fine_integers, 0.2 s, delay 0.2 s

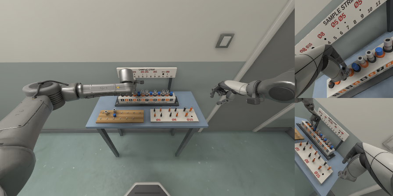R 510 -358 231, 19 7 -98, 92 34 21, 17, tips 15 28 134, 17 73 135, 7 47 80, -11 44 72. L 730 99 104, 4 0 -100, -100 -1 -4, 6, tips 16 -33 134, 18 -62 135, 7 -48 68, -11 -47 60. Base. Head 0 43. Camera 138 -2 594, 72 0 -69, 0 -100 0
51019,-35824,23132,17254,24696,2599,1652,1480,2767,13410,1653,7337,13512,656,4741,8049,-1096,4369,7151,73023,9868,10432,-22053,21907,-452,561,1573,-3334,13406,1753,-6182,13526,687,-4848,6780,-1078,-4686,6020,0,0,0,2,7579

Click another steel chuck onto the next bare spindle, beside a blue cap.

51011,-35826,23125,17248,24690,2587,1691,1463,2772,13424,1566,7397,13536,648,4740,8043,-1096,4373,7186,73033,9867,10238,-22054,21903,-443,0,1220,-5622,12610,2154,-3883,12527,681,-4825,6750,-1076,-4692,6020,9,-4,-6,-7,7556
